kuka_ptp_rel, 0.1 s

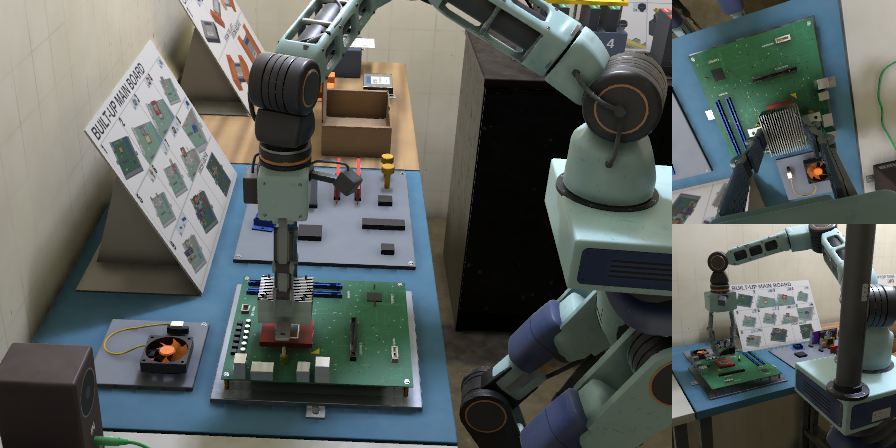R joints -163 -61 -106 97 -62 73 67, 480 247 102, -1 0 -100, -7 100 0, 59. Torso joints 337. Base. Camera 344 1208 727, 7 -88 -48, -100 -9 3

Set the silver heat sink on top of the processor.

PTP_REL {A1 0.00, A2 -0.13, A3 -0.11, A4 0.12, A5 -0.16, A6 -0.15, A7 0.10}
GRIP(53.4)
